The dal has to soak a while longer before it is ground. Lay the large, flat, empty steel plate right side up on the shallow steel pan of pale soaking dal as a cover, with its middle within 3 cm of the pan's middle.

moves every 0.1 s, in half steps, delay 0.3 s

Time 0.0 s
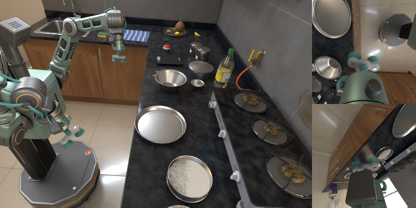C540 R441621340534594505555476580040e368582381 L460614459507599487405510529040e395591504

hold
R500496500 L500496500
R500484500e500484500 L500484500e500484500
R500468500e500466503 L500470500e500466500
R499456502e500456500 L499456502e500456500
R499448502e496456492 L499448502e502458501
R500448500e496458492 L500448500e502460501
R500458497e500460497 L500456497e500460500
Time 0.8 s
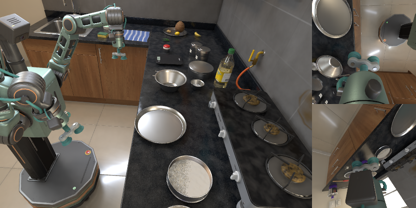C540 R441615340534594505555476580040e368576381 L460608460507599487405510529040e395585504

R500460500e500460500 L500460500e500460500
R500462500e502460501 L500462500e500460500
R499458502e500460500 L499460502e500460500
R500460500e500460500 L500460500e500460500
R500462500e500460503 L500462500e500460500
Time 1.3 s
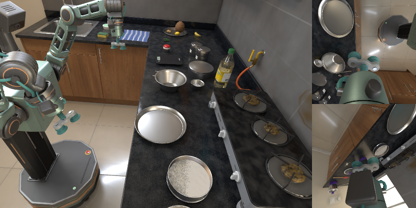C540 R441603340534594505555476580040e367565380 L460595459507599487405510529040e396574504

R500470500e505460509 L500470500e497458497
R500484500e506472512 L500484500e495468496
L500494500
hold
hold
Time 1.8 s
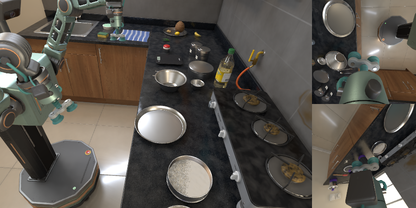C540 R441594340534594505555476580040e368555381 L460587459507599487405510529040e395564504

hold
R500498503
R505498509503508500500
R513500518503516500500
R523506532506524499500
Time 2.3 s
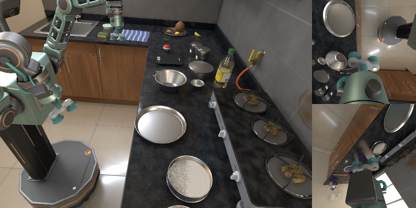C540 R441594340534594505555476580040e368555382 L460587459507599487405510529040e395564504

R533510545507532501500
R537516553510536500500
R539522554510534500500
R540526553510534500500
R538528551511536499500
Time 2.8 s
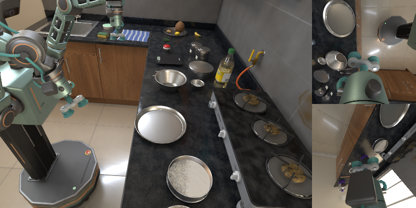C540 R448596350535594502573471562040e370556388 L460587460507599487405510529040e395564504

R537530550511534499500
R537534550511534499500
R537536550511534499500
R537538550511534499500
R535540549513534500500
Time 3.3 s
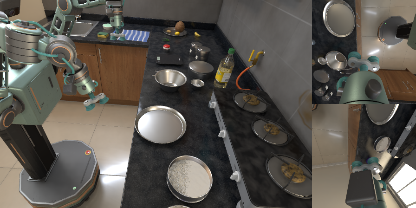C540 R459604364535594500589466532040e374558397 L460587459507599487405510529040e395564504

R534540548513534500500
R533542545513534500500
R532542543513534500500e513506503
R532544543513532500500
R532544543514532498500
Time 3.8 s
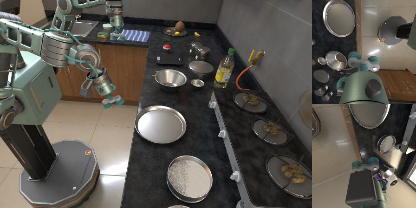C540 R469615377535594499594465497040e380562403 L460587459507599487405510529040e395564504

R532546543514534501500e520508498
R532550543514534501500e522508492
R529550541514534501500
R527550540513534503500
R528550538513532503500e531516494
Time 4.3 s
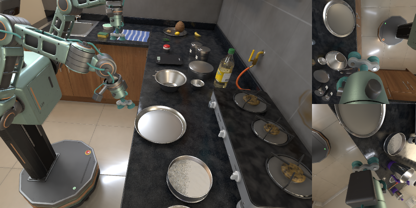C540 R478628389534594501587468463040e385564402 L460587460507599487405510529040e395564504

R528554538513532503500e531516487
R525556536513534503500
R525556533513534503500
R525558533512532504500
R523558532512534504500
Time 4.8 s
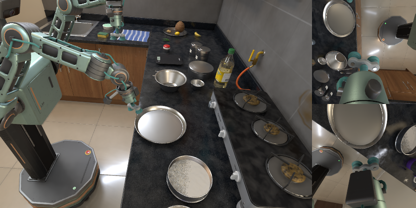C540 R486643399532595502572477434040e394569401 L460587459507599487405510529040e395564504

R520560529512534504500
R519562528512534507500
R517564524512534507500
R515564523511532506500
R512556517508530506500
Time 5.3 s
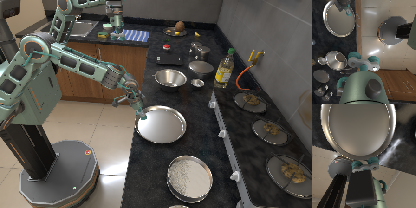C540 R492660408527596503547489413040e405578401 L460587460507599487405510529040e395564504

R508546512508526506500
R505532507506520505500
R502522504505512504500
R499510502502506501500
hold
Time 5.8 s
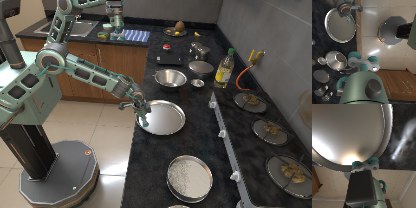C540 R495674412522597504523499403040e413586400 L460587460507599487405510529040e395564504

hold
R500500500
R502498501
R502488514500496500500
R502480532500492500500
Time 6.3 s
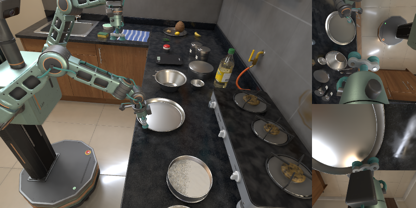C540 R495675412522597504520500402040e414587400 L460586460507599487405510529040e395564504

R505486558500490500500
R505500573500488500500
R505514561500490500500
R503520538
R502512514501498498500
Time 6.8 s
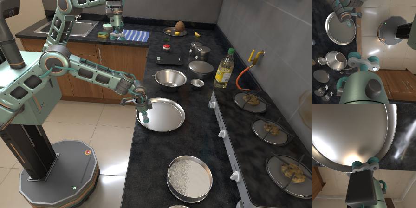C540 R496673423522597506528500404040e414589404 L460586460507599487405510529040e395564504

R499504502
hold
R500500500
R502500501500500500460
R500506500
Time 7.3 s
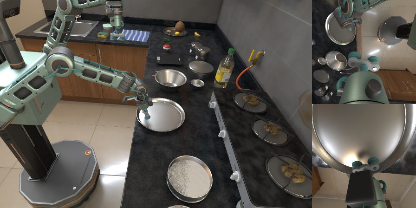C540 R497675428522597507530500405040e415591406 L460586459507599487405510529040e395564504

R498510499
R500510500
R500510500
R500512500
R500512500e506504492
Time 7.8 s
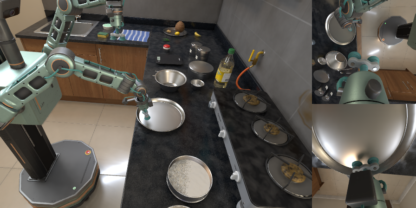C540 R497677428522597507530500405000e415592407 L460587459507599487405510529040e395564504

R500510500
R498510499
R498512499
R500512500
R500512500
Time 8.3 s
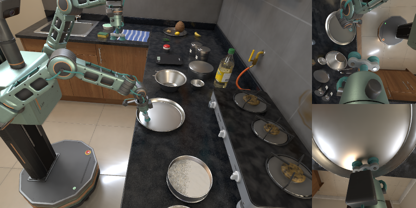C540 R497680428522597507530500405000e417593406 L460587459507599487405510529040e395564504

R499512502e506506492
R499512502e506506492
R500498500e498498506
R498494499
R498498499
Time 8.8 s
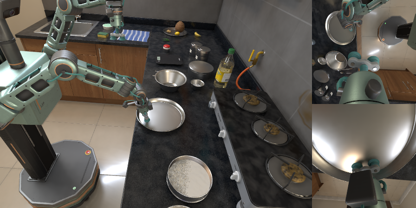C540 R497683428522597507530500405000e418595405 L460587459507599487405510529040e395564504

hold
hold
hold
R500482500
R500464497
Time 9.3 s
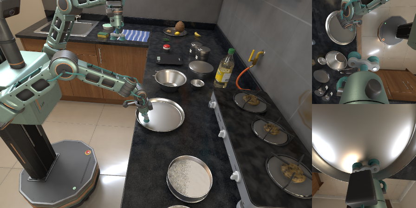C540 R497682428520598506530500405000e418595406 L460587459507599487405510529040e395563504

R504440485
R508424473
R515418453
R520426437501504496500
R525444420503508497500
